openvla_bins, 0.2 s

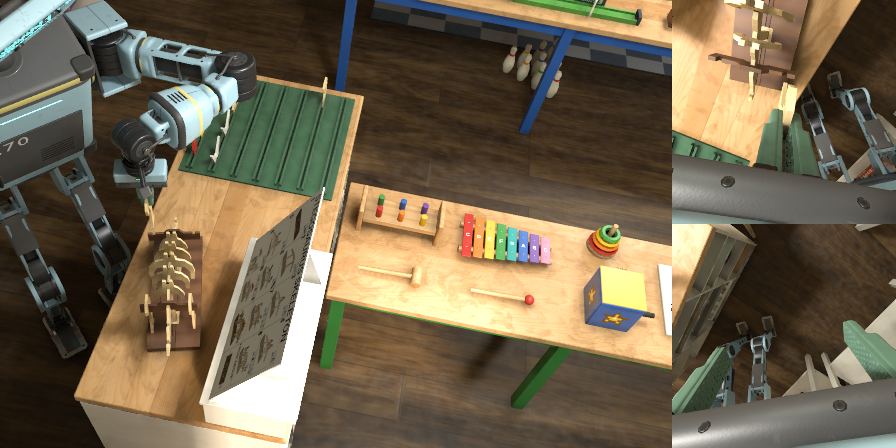R -789 122 1297, -9 58 81, -79 45 -42, 110. L -441 -57 1621, -9 57 81, -99 3 -13, 5. Base. Camera 1567, 9 -58 -81

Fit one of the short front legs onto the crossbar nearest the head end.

128 128 128 128 128 128 255 124 144 148 128 128 128 0 128 128 128
